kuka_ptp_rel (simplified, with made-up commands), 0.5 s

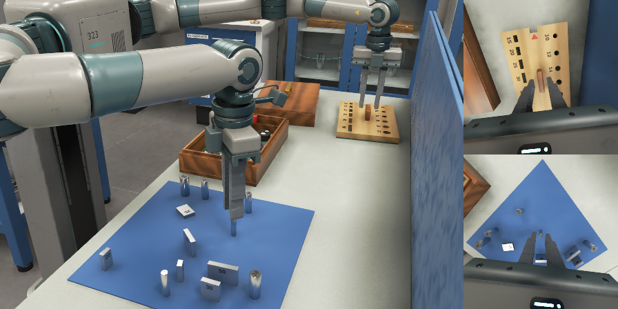R joints 99 53 -97 107 -85 89 16, 580 -308 64, 0 0 -100, 62 -78 0, 22. L joints 97 32 -101 54 -81 88 -64, 778 350 61, 0 0 -100, 100 8 0, 32. Torso joints 636. Base. Camera 788 -891 484, -30 84 -45, 94 34 0

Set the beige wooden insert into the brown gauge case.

R: PTP_REL {A1 0.01, A2 0.03, A3 0.00, A4 0.05, A5 0.00, A6 -0.01, A7 0.02}
L: PTP_REL {A1 -1.61, A2 0.20, A3 -0.08, A4 0.43, A5 -0.60, A6 -1.63, A7 0.25}
